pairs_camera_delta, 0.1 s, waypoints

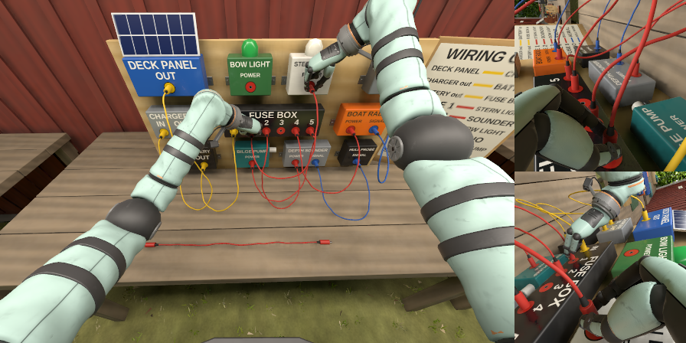R 153 -233 517, 0 36 93, -100 4 -2, 1, tips 14 31 104, 13 51 106, 5 38 53. L -19 -124 614, -1 5 100, -100 -3 -1, 1, tips 14 -30 104, 13 -50 105, 6 -38 53. Base. Head 0 36. Camera 562, 0 -72 -69

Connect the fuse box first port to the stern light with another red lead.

R: position x=+1 y=-4 z=+5 rotation rx=+0.0 ry=+4.6 rz=-4.1 grip=-1 thumb thumb_x=+2 thumb_y=+29 thumb_z=-15 index index_x=+6 index_y=-32 index_z=-17 middle middle_x=+0 middle_y=-1 middle_z=+0 | L: position x=-1 y=-5 z=+7 rotation rx=+0.0 ry=-4.5 rz=+4.2 grip=-1 thumb thumb_x=+1 thumb_y=-29 thumb_z=-14 index index_x=+6 index_y=+28 index_z=-15 middle middle_x=+0 middle_y=+0 middle_z=+0 | base forward=+0 left=+0 turn_left=+0.0 | head pan=-0.1 tilt=-0.1
